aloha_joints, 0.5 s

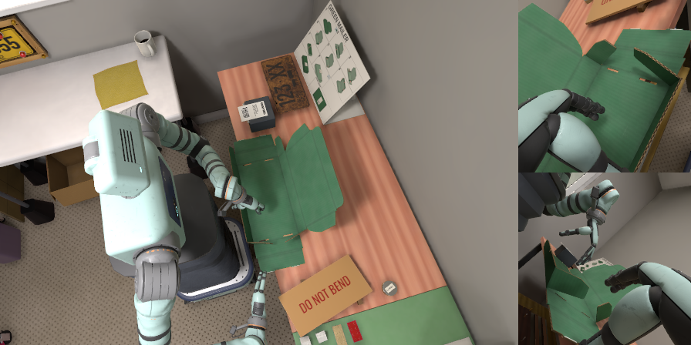R joints -27 39 8 104 146 -79 -75, 251 -294 934, 29 61 -74, 33 66 67, 81, tips 13 -10 103, 18 89 104, 4 90 105. L joints 25 9 -55 122 63 -139 99, 276 -23 958, -22 9 -97, -90 36 24, 81, tips 12 11 103, 18 -89 104, 4 -90 105. Torso joints 366. Base. Camera 278 -418 2202, 6 39 -92, 96 -27 -5
[0.442, 0.154, -0.961, 2.121, 1.095, -2.425, 1.735, 1.00, 0.012, 0.011, 0.103, 0.018, -0.089, 0.104, 0.004, -0.090, 0.105, -0.464, 0.685, 0.132, 1.824, 2.554, -1.383, -1.306, 1.00, 0.013, -0.010, 0.103, 0.018, 0.089, 0.104, 0.004, 0.090, 0.105, 0.366, 0.000, 0.000, 0.000]

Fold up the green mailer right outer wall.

[0.460, 0.279, -1.098, 1.988, 0.860, -2.007, 1.588, 1.00, 0.013, 0.010, 0.103, 0.019, -0.090, 0.104, 0.004, -0.090, 0.105, -0.422, 0.567, 0.084, 1.583, 2.539, -1.473, -1.474, 1.00, 0.013, -0.011, 0.104, 0.018, 0.089, 0.104, 0.004, 0.090, 0.105, 0.365, 0.000, 0.000, 0.000]
